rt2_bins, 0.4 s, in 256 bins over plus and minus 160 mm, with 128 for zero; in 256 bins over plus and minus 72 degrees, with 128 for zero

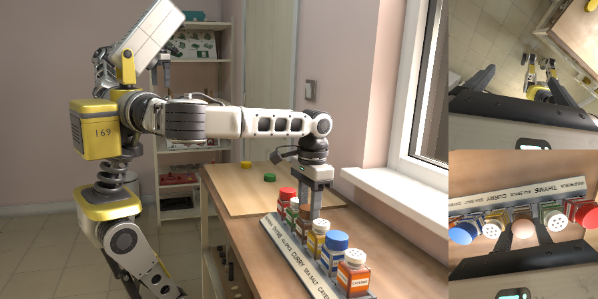R 254 -587 107, 0 0 -100, 32 95 0, 43. L 280 259 360, 0 0 -100, 0 -100 0, 110. Base. Camera -340 -1083 452, 56 79 -25, 82 -58 0

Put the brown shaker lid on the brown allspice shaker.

0 128 128 127 128 128 44 180 128 128 128 128 128 128 0 128 128 128
